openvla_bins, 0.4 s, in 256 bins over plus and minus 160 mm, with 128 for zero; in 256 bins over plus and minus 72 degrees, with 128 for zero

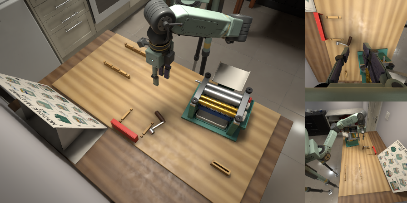R 27 -90 739, 4 56 83, 60 -68 43, 38. Base. Camera 795, -3 -55 -83

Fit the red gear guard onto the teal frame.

128 128 128 128 128 128 81 112 96 128
